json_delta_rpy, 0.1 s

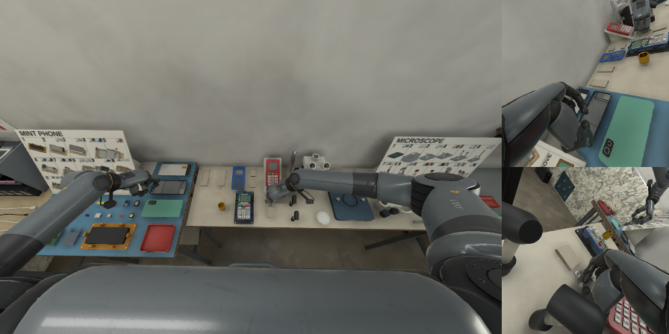R 450 -100 4, 17 8 -98, -25 97 3, 0, tips 17 36 108, 25 55 109, 6 44 70, -13 41 62. L 424 418 139, 1 -1 -100, -82 57 -1, 2, tips 18 -33 108, 25 -60 109, 6 -44 75, -13 -40 67. Base. Camera 121 1 757, 56 1 -83, 2 -100 0

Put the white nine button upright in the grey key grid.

{"right": {"position": {"x": -0.2, "y": 0.0, "z": 2.3}, "middle": {"middle_x": 0.0, "middle_y": 0.0, "middle_z": -1.2}}, "left": {"grip": 0.03}}
